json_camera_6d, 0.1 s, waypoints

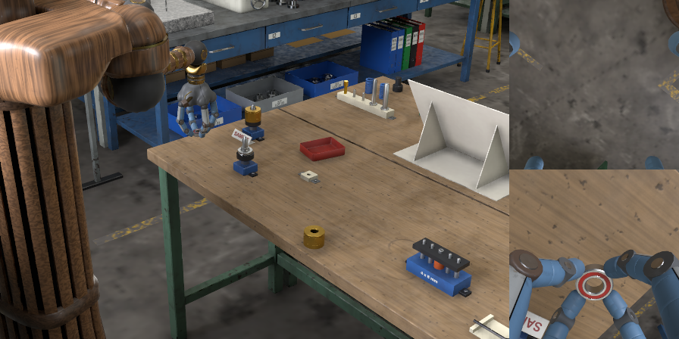R -197 -138 2501, 0 89 46, -48 -40 78, 36, tips 0 -28 178, 28 0 178, 0 28 178, -27 0 178. L -717 -333 2396, 10 82 56, 51 43 -74, 195, tips 0 110 179, 110 0 179, 0 -110 179, -110 0 179. Base. Camera 1094, 0 -89 -46
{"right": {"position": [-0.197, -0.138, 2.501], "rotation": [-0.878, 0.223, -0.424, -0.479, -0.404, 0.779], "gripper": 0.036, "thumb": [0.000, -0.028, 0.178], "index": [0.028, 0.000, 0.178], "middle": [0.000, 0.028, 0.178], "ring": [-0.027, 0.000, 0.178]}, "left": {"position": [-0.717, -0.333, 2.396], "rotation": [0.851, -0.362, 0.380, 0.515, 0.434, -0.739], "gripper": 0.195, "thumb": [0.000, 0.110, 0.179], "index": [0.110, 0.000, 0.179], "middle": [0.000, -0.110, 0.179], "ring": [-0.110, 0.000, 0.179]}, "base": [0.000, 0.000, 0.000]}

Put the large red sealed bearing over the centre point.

{"right": {"position": [-0.197, -0.147, 2.496], "rotation": [-0.878, 0.223, -0.424, -0.479, -0.403, 0.779], "gripper": 0.021, "thumb": [0.000, -0.019, 0.174], "index": [0.014, 0.000, 0.172], "middle": [0.000, 0.014, 0.172], "ring": [-0.014, 0.000, 0.171]}, "left": {"position": [-0.718, -0.333, 2.396], "rotation": [0.851, -0.363, 0.380, 0.515, 0.435, -0.739], "gripper": 0.195, "thumb": [0.000, 0.110, 0.179], "index": [0.110, 0.000, 0.179], "middle": [0.000, -0.110, 0.179], "ring": [-0.110, 0.000, 0.179]}, "base": [0.000, 0.000, 0.000]}
